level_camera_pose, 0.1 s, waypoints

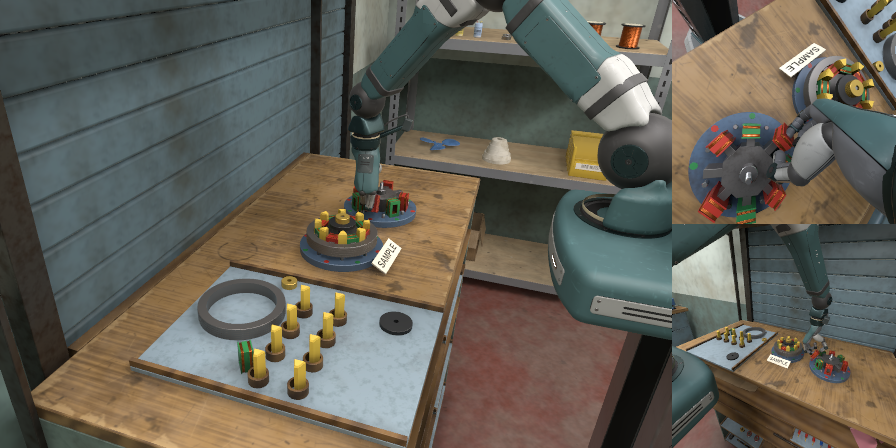R 98 510 1129, 15 80 57, -18 59 -78, 11, tips 17 28 107, 18 63 106, 6 44 72. Base. Camera 571, 1 46 89, 100 -3 0
R525627532515580557482559422011t500500500i500500500m500500500 B500500500

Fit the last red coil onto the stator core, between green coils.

R525628532515581557483559421019t500497500i498512503m499499497
